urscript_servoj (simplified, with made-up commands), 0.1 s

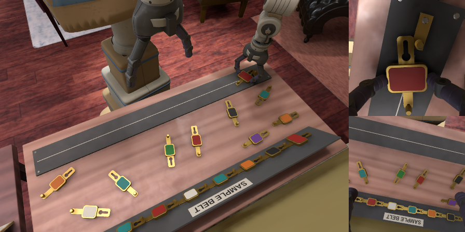R joints 130 2 -116 85 -69 41 82, 399 -93 323, 0 0 -100, 0 100 0, 126, tips 0 -74 146, 0 74 147. L joints 87 35 -122 90 -56 -3 -27, 386 305 21, 0 1 -100, 99 13 0, 49, tips 0 33 146, 0 -32 146. Torso joints 540. Base. Camera 665 -259 644, -41 31 -86, 59 81 1
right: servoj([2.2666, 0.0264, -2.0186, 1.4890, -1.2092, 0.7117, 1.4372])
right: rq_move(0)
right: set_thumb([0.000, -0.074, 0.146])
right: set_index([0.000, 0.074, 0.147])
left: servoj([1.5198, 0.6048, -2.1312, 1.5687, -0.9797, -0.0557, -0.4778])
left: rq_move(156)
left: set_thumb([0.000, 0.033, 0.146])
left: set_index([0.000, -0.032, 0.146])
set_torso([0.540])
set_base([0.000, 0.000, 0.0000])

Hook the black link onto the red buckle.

left: servoj([1.5252, 0.6059, -2.1289, 1.5769, -0.9853, -0.0568, -0.4719])
left: rq_move(189)
left: set_thumb([0.000, 0.007, 0.138])
left: set_index([0.000, 0.004, 0.133])
